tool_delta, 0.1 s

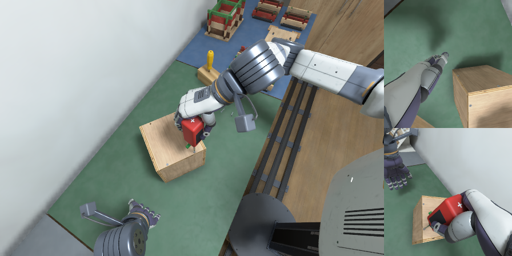R -8 424 224, -4 100 -6, -99 -3 10, 30, tips 35 25 122, 18 75 125, 3 65 124, -12 67 122, -27 69 109. L -134 573 97, 34 46 82, 40 -86 32, 29, tips 56 -104 74, 27 -143 97, 4 -153 102, -18 -145 97, -39 -120 88. Base. Camera 773, -3 88 47, 100 3 0

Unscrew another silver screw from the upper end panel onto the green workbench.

R498499513503499499485t487536486i502479495m501491498r500500500l500500500 L502499501500500500501i500500500m501500500r500500501l499497497 B500500500
